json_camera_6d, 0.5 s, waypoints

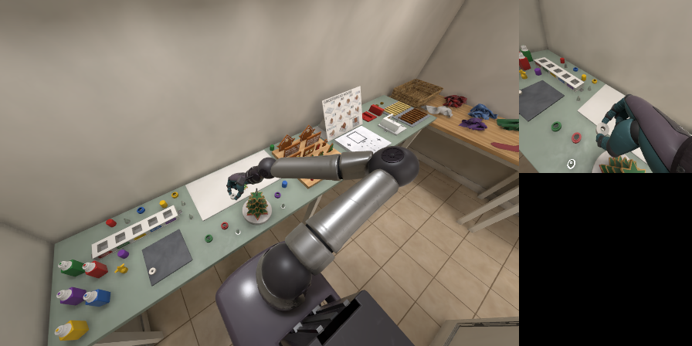R -113 96 786, -25 81 53, -73 -52 44, 9, tips 15 30 124, 16 65 125, 7 45 63, -10 43 56, -22 42 51. Base. Camera 890, 0 -65 -76
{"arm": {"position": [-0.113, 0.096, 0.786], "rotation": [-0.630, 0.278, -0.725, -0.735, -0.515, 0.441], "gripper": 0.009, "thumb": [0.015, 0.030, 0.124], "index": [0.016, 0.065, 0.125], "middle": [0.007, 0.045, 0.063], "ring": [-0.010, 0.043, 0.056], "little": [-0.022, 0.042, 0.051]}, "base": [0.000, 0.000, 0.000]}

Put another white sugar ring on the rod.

{"arm": {"position": [-0.010, 0.048, 0.807], "rotation": [-0.683, 0.231, -0.693, -0.677, -0.557, 0.482], "gripper": 0.000, "thumb": [0.016, 0.040, 0.121], "index": [0.017, 0.054, 0.122], "middle": [0.007, 0.045, 0.063], "ring": [-0.010, 0.043, 0.056], "little": [-0.021, 0.041, 0.052]}, "base": [0.000, 0.000, 0.000]}
